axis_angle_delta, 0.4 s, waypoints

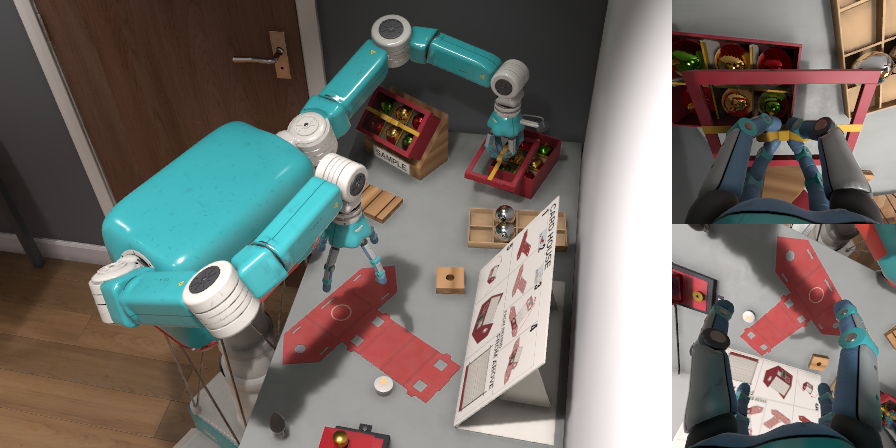R 352 38 267, 0 0 -100, 0 100 0, 126, tips 0 -73 123, 72 0 123, 0 72 123, -72 0 123. L 340 636 108, -1 -1 -100, 82 -58 0, 15, tips 0 13 123, 13 0 123, 0 -15 122, -14 0 123. Base. Camera 1026 -685 1341, -50 51 -70, 78 62 -9

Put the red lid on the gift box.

right position: 0.0 0.0 0.0
left position: 2.0 7.2 -0.4; rotation: 0.14 -0.04 -0.99 4.6; gripper: 0.0; thumb: 0.0 -1.6 -0.9; index: -2.2 0.0 -1.3; middle: 0.0 1.9 -1.1; ring: 2.2 0.0 -1.3
base: 0.0 0.0 0.0
